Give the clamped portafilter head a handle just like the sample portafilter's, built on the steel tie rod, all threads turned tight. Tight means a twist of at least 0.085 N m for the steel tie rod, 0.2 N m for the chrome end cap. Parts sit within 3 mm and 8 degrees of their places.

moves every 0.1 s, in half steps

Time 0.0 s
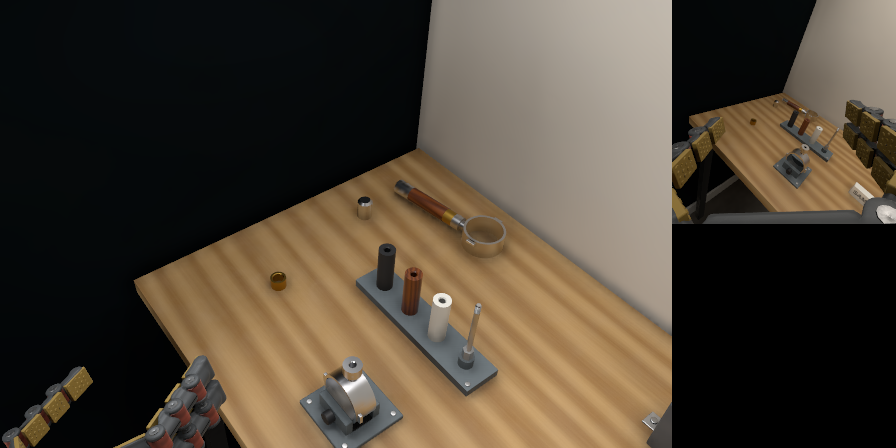C543 R460624337535516592589463473132e417511281

R497496499
B504499500
B513496500
R499500503 B523493500
B531491500
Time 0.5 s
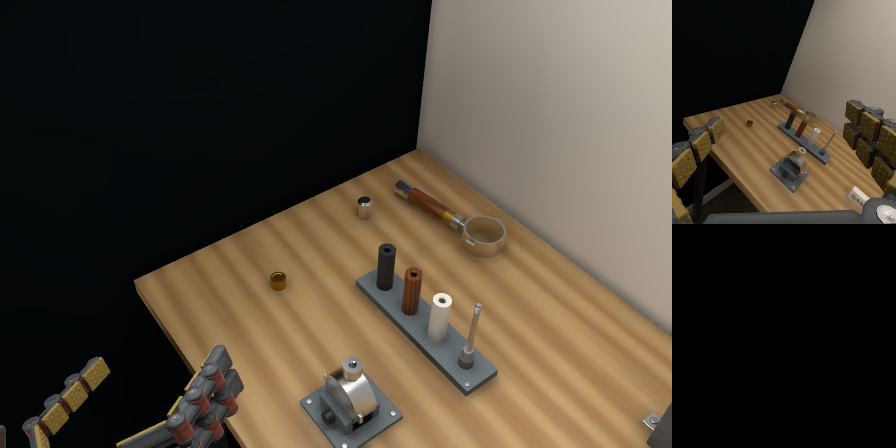C543 R465624340535516592589463473132e421511284

B535491500
B533491500
B525493500
B513496500
hold
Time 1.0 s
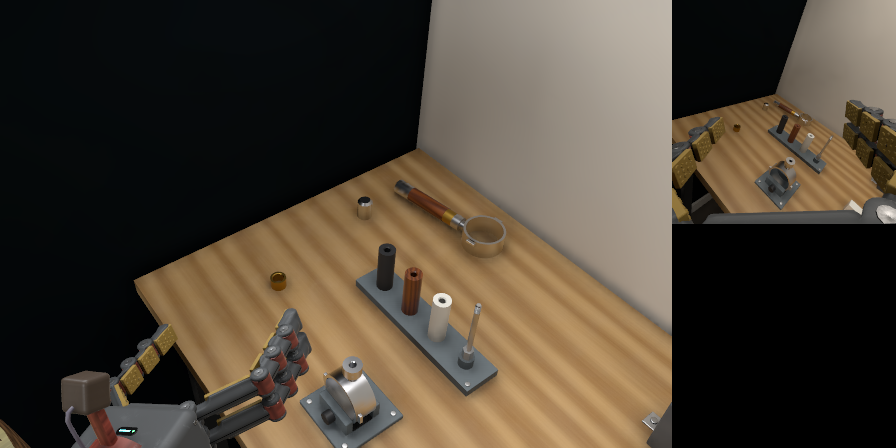C543 R477625349534516592589463473132e433511293

hold
hold
hold
hold
hold
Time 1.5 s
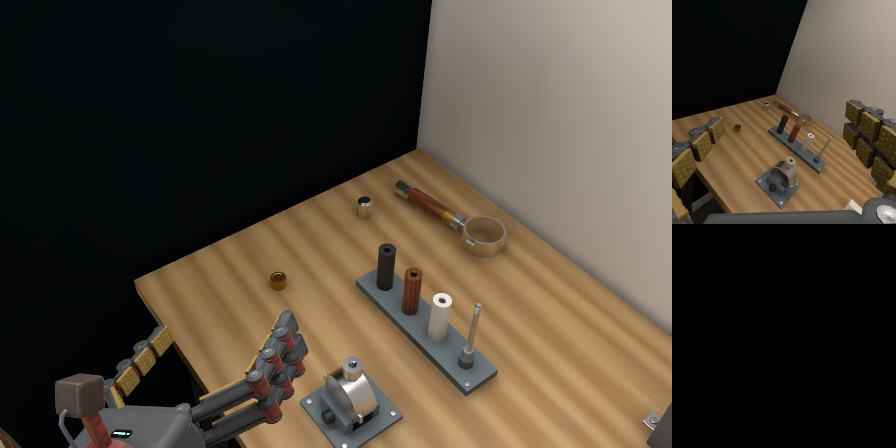C543 R477625349534516592589463473132e433511293

hold
R496496500499498498460
R502500504497492493460
R511504510491484486460
R525508517485470472500
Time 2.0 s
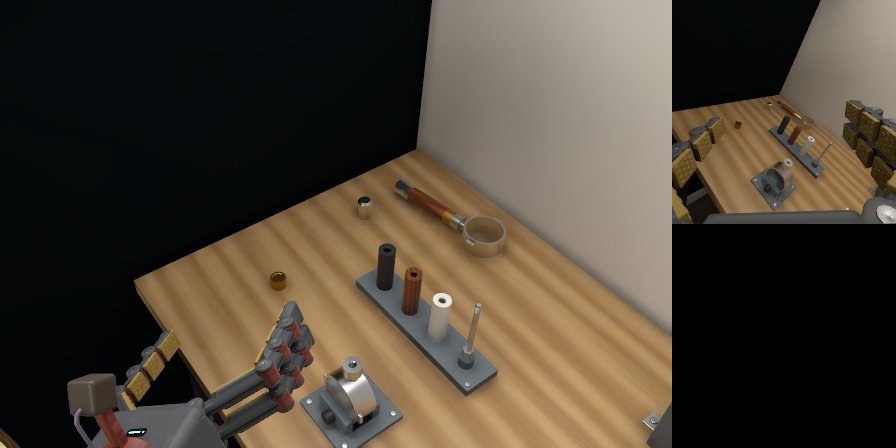C543 R478625350530517594588458480131e435512294

R535510523478458457500
R545514530476446447460
R549516535474436439460
R552518536477432436460
R552518536481432434460
